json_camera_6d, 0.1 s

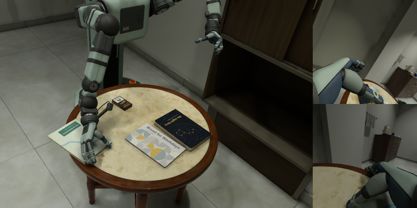R -195 175 1017, 53 84 13, -41 38 -83, 81, tips 13 -11 103, 18 89 104, 3 90 105, -10 91 102. L 212 -250 1215, -70 49 -53, -71 -43 55, 81, tips 13 10 103, 18 -89 104, 3 -89 105, -11 -90 102. Camera 1340, 10 -79 -61
{"right": {"position": [-0.195, 0.175, 1.017], "rotation": [0.744, -0.386, -0.546, -0.409, 0.382, -0.828], "gripper": 0.081, "thumb": [0.013, -0.011, 0.103], "index": [0.018, 0.089, 0.104], "middle": [0.003, 0.090, 0.105], "ring": [-0.010, 0.091, 0.102]}, "left": {"position": [0.212, -0.250, 1.215], "rotation": [-0.043, -0.762, -0.647, -0.714, -0.429, 0.553], "gripper": 0.081, "thumb": [0.013, 0.010, 0.103], "index": [0.018, -0.089, 0.104], "middle": [0.003, -0.089, 0.105], "ring": [-0.011, -0.090, 0.102]}}

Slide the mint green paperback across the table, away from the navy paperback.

{"right": {"position": [-0.196, 0.176, 1.016], "rotation": [0.749, -0.382, -0.541, -0.409, 0.376, -0.832], "gripper": 0.081, "thumb": [0.008, -0.008, 0.103], "index": [0.018, 0.089, 0.104], "middle": [0.003, 0.090, 0.105], "ring": [-0.010, 0.090, 0.101]}, "left": {"position": [0.212, -0.250, 1.215], "rotation": [-0.044, -0.762, -0.647, -0.714, -0.429, 0.553], "gripper": 0.081, "thumb": [0.013, 0.010, 0.103], "index": [0.018, -0.089, 0.104], "middle": [0.003, -0.089, 0.105], "ring": [-0.011, -0.090, 0.102]}}
